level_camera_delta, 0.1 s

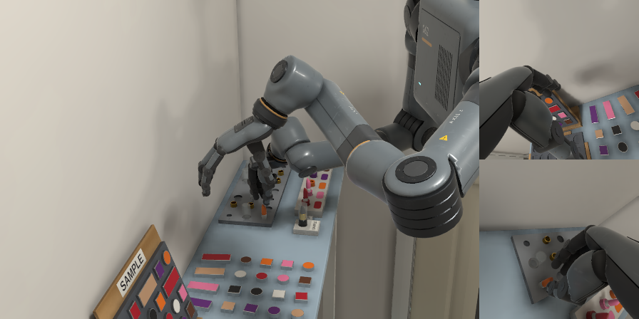R 25 758 1420, 0 100 -1, -45 1 89, 20, tips 17 29 124, 25 65 125, 6 65 125, -13 40 67. L -26 547 1093, 0 100 0, 100 0 6, 96, tips 17 13 122, 29 -106 123, 6 -107 125, -18 -107 121. Base. Camera 821, -2 42 91, 100 4 0

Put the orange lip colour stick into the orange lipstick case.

R500502500500500500497t500502500i500497500m500497500r500501500 L500500500
